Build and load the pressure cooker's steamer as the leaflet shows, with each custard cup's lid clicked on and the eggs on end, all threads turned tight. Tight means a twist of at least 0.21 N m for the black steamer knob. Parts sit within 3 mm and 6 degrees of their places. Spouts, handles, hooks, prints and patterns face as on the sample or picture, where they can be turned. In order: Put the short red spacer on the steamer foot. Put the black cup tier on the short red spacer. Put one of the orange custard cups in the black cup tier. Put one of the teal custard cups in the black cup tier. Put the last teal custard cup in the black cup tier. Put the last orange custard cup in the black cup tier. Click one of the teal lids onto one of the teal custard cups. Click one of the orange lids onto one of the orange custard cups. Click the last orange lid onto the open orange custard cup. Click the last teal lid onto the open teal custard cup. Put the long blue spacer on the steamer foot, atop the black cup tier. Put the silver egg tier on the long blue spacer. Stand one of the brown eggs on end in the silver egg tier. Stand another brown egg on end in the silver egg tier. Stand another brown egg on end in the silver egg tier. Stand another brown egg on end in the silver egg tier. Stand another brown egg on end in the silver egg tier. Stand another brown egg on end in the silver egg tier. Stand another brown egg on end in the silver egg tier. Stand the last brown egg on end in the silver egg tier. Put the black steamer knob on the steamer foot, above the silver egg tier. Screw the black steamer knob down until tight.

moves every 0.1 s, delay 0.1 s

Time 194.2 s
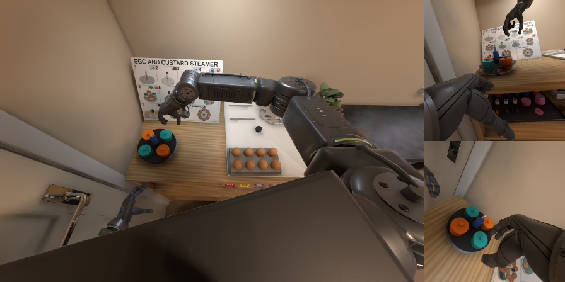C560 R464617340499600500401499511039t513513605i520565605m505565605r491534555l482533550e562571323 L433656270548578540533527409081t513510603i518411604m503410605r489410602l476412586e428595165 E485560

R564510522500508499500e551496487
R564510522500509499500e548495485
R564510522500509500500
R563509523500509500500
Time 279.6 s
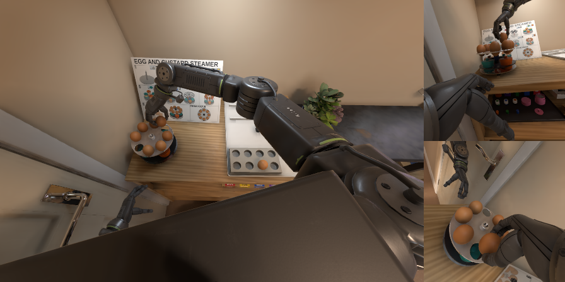C560 R445619342500600500413500451035t513515604i520563606m505562605r491536547l481535543e529568322 L433656270548578540533527409081t513510603i518411604m503410605r489410602l476412586e427595166 E485560

Rm500496499
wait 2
R503499499
hold
R503499499
hold
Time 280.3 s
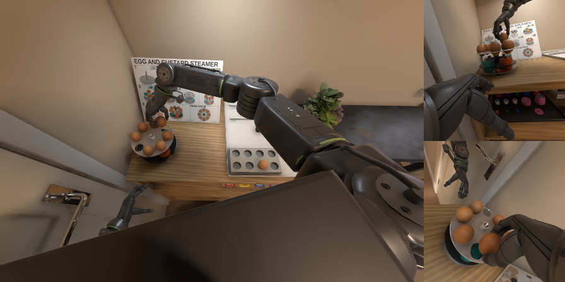C560 R445619342500600500413500451035t513515604i520563606m505562605r491536547l481535543e530569322 L433656270548578540533527409081t513510603i518411604m503410605r489410602l476412586e427595165 E485560

hold
hold
R501506499
R501513500
R501519500
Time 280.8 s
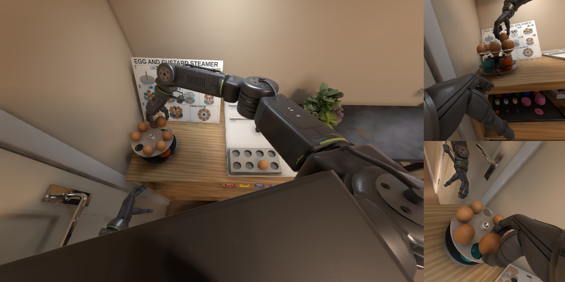C560 R445620342500600500413500451035t513515604i520563606m505562605r491536547l481535543e529570321 L433656270548578540533527409081t513510603i518411604m503410605r489410602l476412586e427595166 E485560

R501520501
R502518500
R502515499
R501511499
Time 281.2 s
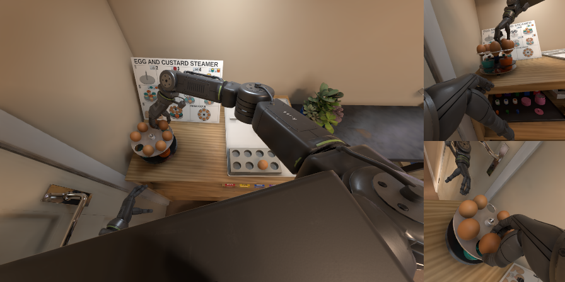C560 R445627343500600500413500452035t513515604i520563606m505562605r491536547l481535543e528573320 L433656270548578540533527409081t513510603i518411604m503410605r489410602l476412586e427595165 E485560

R501508499t500506499i499496499m500497499
Rt500502500i500499500m500499500
Rt500499500i500501500m500501500
Rt500499500i500502500m500502500
